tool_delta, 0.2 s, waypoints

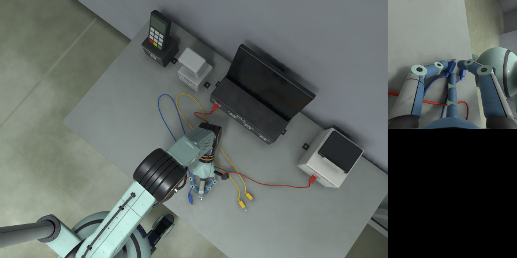R 3 1177 -43, -12 59 -80, -90 -41 -17, 23, tips 0 -19 147, 17 10 147, -17 10 148. Base. Camera 1199, -2 99 17, 100 2 0

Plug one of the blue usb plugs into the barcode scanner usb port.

R498499502500500500487t500504499i495497498m506497498 B500500500
